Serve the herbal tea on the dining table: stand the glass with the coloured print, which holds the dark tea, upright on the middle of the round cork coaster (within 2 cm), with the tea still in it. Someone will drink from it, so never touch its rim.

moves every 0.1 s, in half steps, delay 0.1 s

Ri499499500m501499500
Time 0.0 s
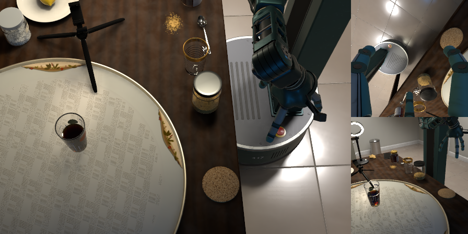C565 R567777376500600500400500496148t500416653i573542653m427542653e557739438

Ri493496501m507496501
Ri488493503m521488506
Ri487493503m521488505
Ri488493502m521488503
Ri491495500m514492500
Ri493496499m510494499
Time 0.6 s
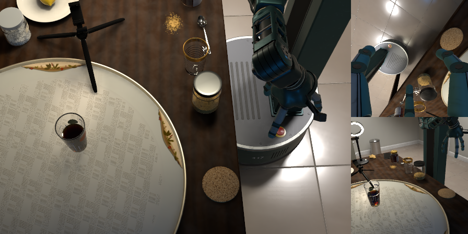C565 R567777377500600500400500496124t500416653i559534656m449529658e557739438

Ri493496499m508495498
Ri493496499m508496498
Ri493496498m507496497
Rt500499500i494497498m506496497
Rt500498500
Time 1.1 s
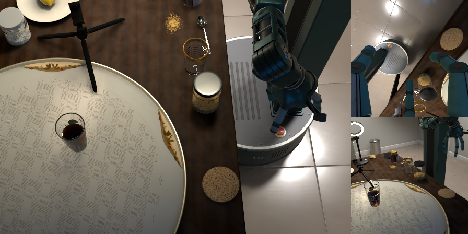C565 R567777377500600500400500496106t500416653i548528654m462522656e557739438

hold
Rt500498499m501499499
R484498502496502502500
R463496504490508504500
R434494508482514507500t500499500
R408492512473518510500
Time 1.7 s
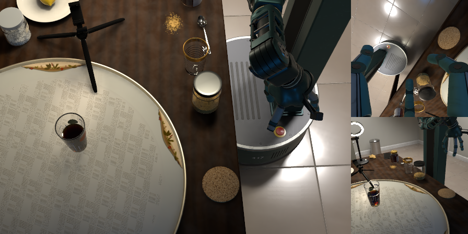C565 R563776377499600497400499499100t500413652i544525653m468518652e556740440

R390490516471520513500
R379490519468522516500
R375490521468522516500
R373492520468524516500
R373492520468524516500
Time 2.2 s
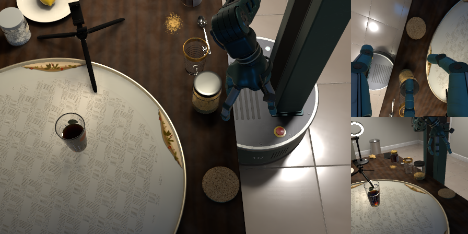C565 R535774380485595472402490518100t500412652i544525653m468518652e550745454

R375492521468522516500
R375492521468522516500
R373492520466524518500
R373492520466524518500
R374492518468524516500
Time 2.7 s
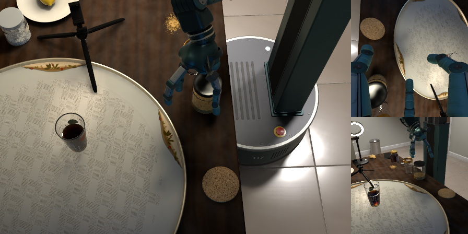C565 R502771384465580452410486541100t500412652i544525653m468518652e546748465

R373492517468524516500
R373492517465524516500
R373492517465524516500
R373492517466524518500
R380492515468524516500
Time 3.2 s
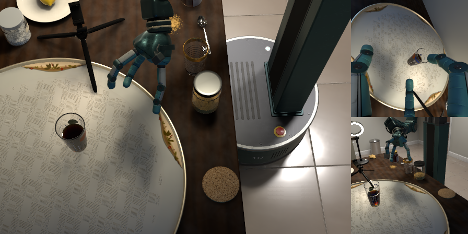C565 R468769388444558440423490563100t500412652i544525653m468518652e541747469

R391494515471522513500
R411494512476518510500
R432496507483512509500
R459498505489508506500
R482498502
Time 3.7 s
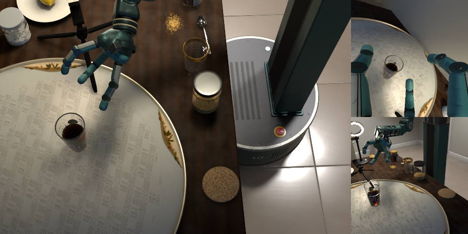C565 R442766392429537440435499576100t500412652i544525653m468518652e531744468

hold
hold
hold
hold
hold
R501500499
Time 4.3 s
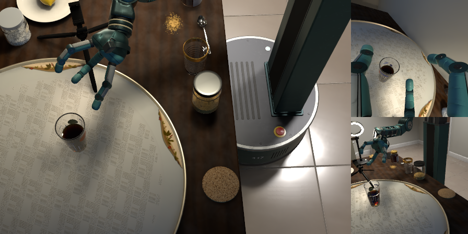C565 R439766392427534440437500577100t500412652i544525653m468518652e530744468

R503500497
hold
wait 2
R500504500
R500514500e500514500
R500526500e500530500
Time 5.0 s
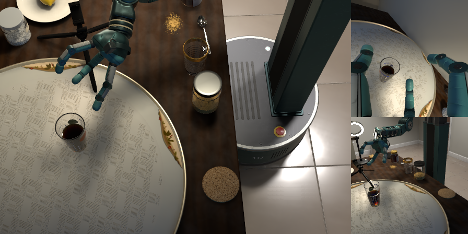C565 R440766392427534440437500577100t500412652i544525653m468518652e530744468

R500540500e500542500
R499550501e500544500
R499554501e500544500
R500552500e500544500
R500546500e500544500
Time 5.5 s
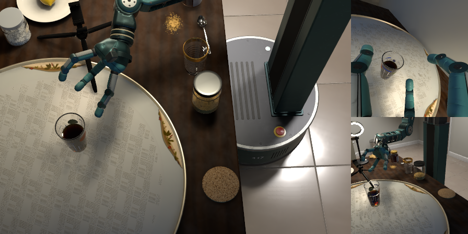C565 R440776392427534440436500577100t500412652i544525653m468518652e530753468

R500544500e500544500
R500542500e500544500
R500542500e500544500
R500542500e500544500
R500542500e500544500
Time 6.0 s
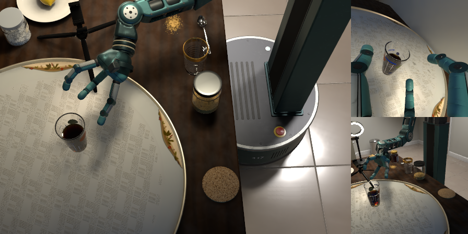C565 R440789392427534440437500577100t500412652i544525653m468518652e530765468

R500542500e500544500
R500544500e500544500
R500542500e500544500
R500534500e500544500
R500522500e501536501
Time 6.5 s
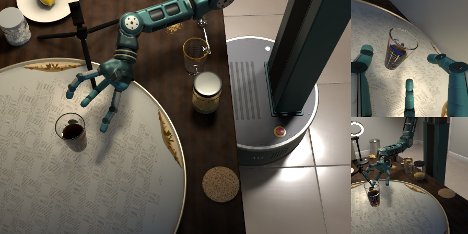C565 R440800392427534440437500577100t500412652i544525653m468518652e530776468

hold
hold
hold
hold
R493516487
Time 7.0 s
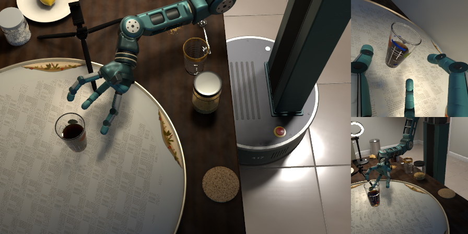C565 R440803392427534440436500577100t500412652i544525653m468518652e530780468

R484530473
R477536461
R471532458
R471522461
R475510468
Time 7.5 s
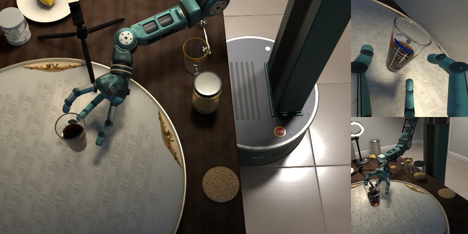C565 R436808386427534440437500577100t500412652i544525653m468518652e523776463

R483502478
R488500483
R496500490
hold
hold
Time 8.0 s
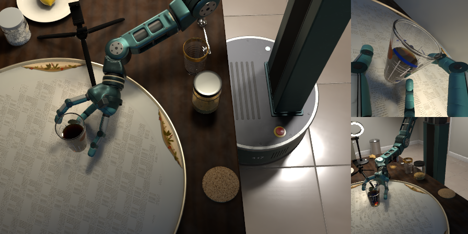C565 R431810379427534440437500577100t500412652i544525653m468518652e517771458

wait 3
R499500501
hold
R499500501
hold
hold
Rt500509501i486492500m508495502
Rt500523506i491495503
Rt500524505i491495503m508495502
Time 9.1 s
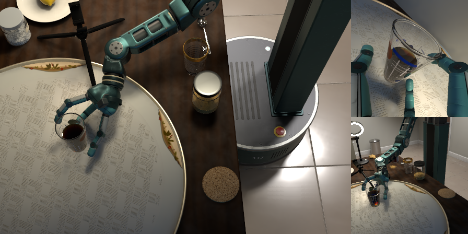C565 R431810379427534440436500577096t500414652i541524653m469518653e517771458

Rt500524503i490494502m509495502
Rt500517500i487493500m510494501
Rt500515498i486492499m511493499
Rt500515497i485491497m514492497
Rt500519497i485491496m515491495
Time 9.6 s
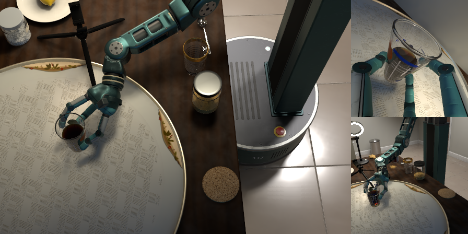C565 R431810379427535440437500577059t500442656i528516656m480512657e517771458

Rt500525496i488492496m513492495
Rt500532495i490493497m512492495
Rt500535494i491493497m511492495
Rt500535494i491493497m511492496
R500498500
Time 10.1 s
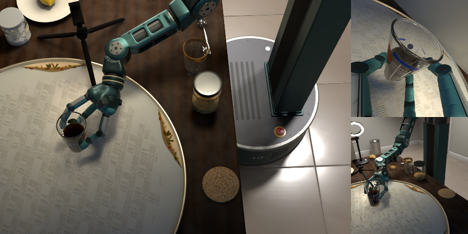C565 R431810379427535440437500577056t500444654i526515657m481511657e517770458

R500490500
R500480500
R500466500
R501456501
R501452501
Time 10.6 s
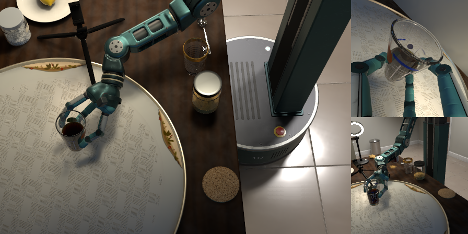C565 R431807379428535440436500577056t500444654i526515657m481511658e518771458

R501456501
R500472500
R500488500
hold
hold
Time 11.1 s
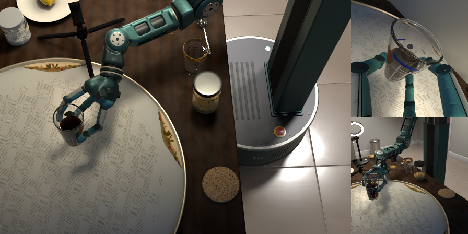C565 R431799379428535441436500577056t500444654i526515657m481511658e519773459

hold
R501498501497500500500
R501496501
hold
hold
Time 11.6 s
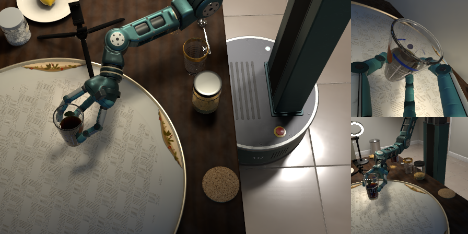C565 R431799379427534440436500577056t500444654i526515657m481511658e519773459

hold
R517490497500500500500
R534480491
R555474483
R567470479500500500500
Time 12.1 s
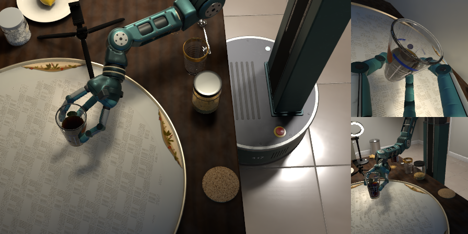C565 R434797378428534440436500577056t500444654i526515657m481511658e522774460

R587470473501500499500
R598472470
R605476468501500499500
R605480468
R607484467
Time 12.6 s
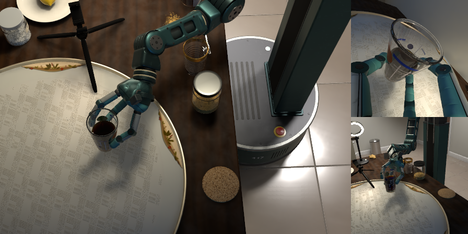C565 R456791372428536441437500577056t500444654i526515657m481511658e536781461

R607490467501500499500
R607494467
R607496467500498497500
R607500467500498497500
R605502468
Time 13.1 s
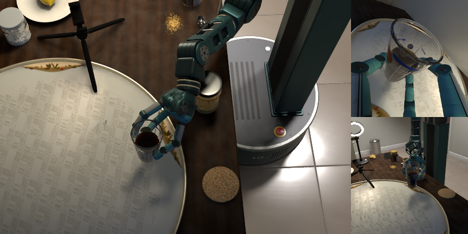C565 R484789363428538442437499577056t500444654i526515657m481511658e549785463

R605508468501500499500
R607512467
R605516465501498499500
R603522468
R591524471
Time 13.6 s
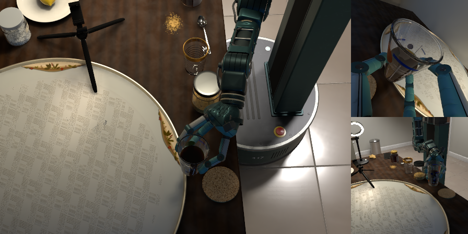C565 R511792354429540442436499577056t500444654i526515657m481511658e557786463

R579528476500500497500
R558526483
R541524489
R521514495
hold
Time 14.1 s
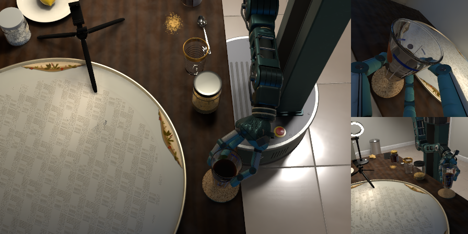C565 R529799349429541442436499577056t500444654i526515657m481511658e561785461

R501498501
hold
R500500503
R496514504
R492528506501500499500
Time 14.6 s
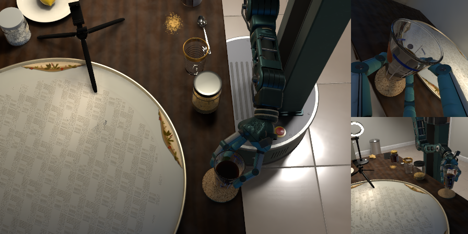C565 R530800348430541442436500577056t500444654i526515657m481511658e561785461

R493536507
R496532504500500500500
R497528503
R499520501
R500512500
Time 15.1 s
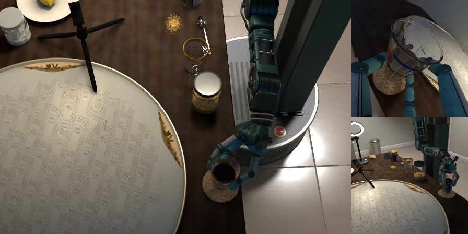C565 R529808349430542442436499577056t500444654i526515657m481511658e561786462

R501508501
hold
hold
hold
Rt500487500i515509501m491505501
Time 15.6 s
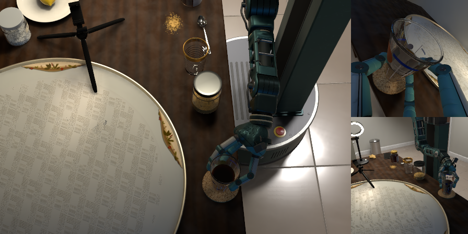C565 R529810350430541442436499577056t500444654i526515657m481511658e561786462

Ri514508500m491505499
Rt500485499
R500502500t500488499i511506498m492505498
Rt500492500i507504497m497502498
Rt500494500i504502497m499500497
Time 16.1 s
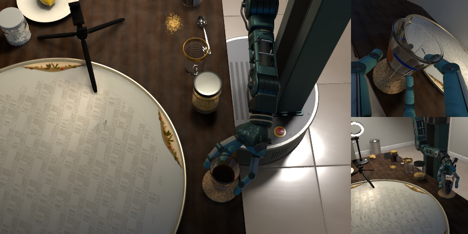C565 R529810350430542442436499577084t500428654i540523657m472516657e561786462

Rt500493499i501501497m501499497
Rt500492499i500500498
Rt500492499
Rt500493498
hold
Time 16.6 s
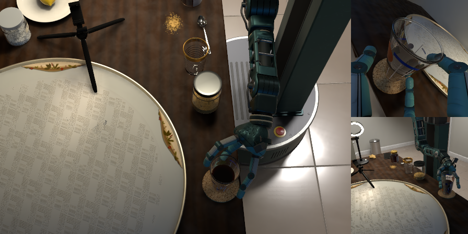C565 R529810350430542442436499577095t500416653i543525653m472516653e561786462

Rt500498499
R500500503
R507500513
R515498525
R529494539
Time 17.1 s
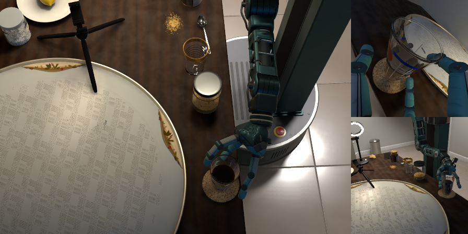C565 R529810350430542442436499577098t500412652i543525653m472516653e561786463

R542488546
R553476551
R558462550
R553448546m500500499
R543444536
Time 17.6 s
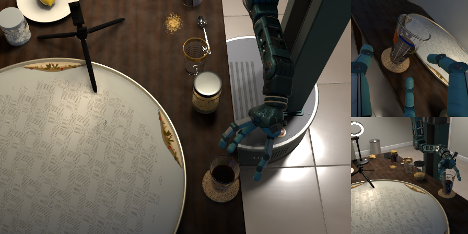C565 R540805362430542442436499577098t500412652i543525653m472516653e563788474

R524462521
hold
R500500500
hold
hold
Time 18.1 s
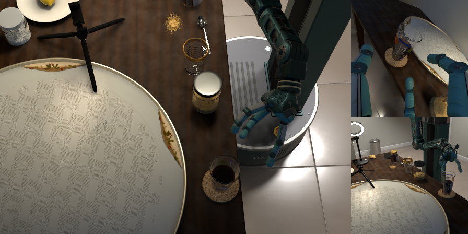C565 R546798367430542442436499577097t500412652i543525653m472516652e563788477

hold
hold
hold
hold
hold
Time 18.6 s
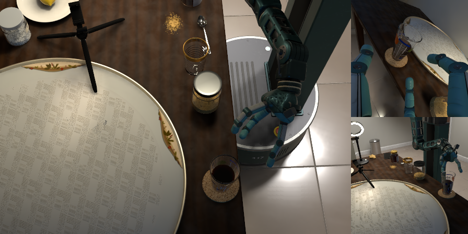C565 R546798367430542442436499577097t500412652i543525653m472516652e563788477

hold
hold
hold
hold
hold
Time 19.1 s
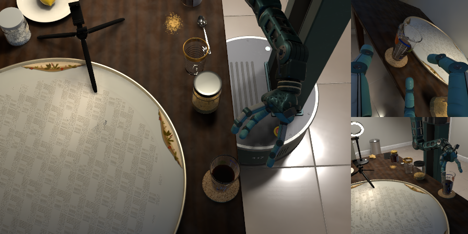C565 R546798367430542442436499577097t500412652i543525653m472516652e563788477

hold
hold
hold
hold
hold
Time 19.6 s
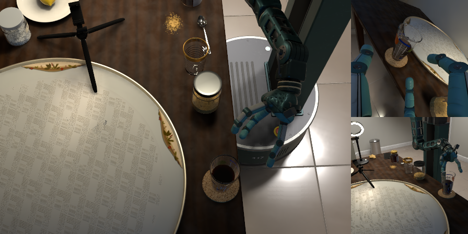C565 R546798367430542442436499577097t500412652i543525653m472516652e563788477

done
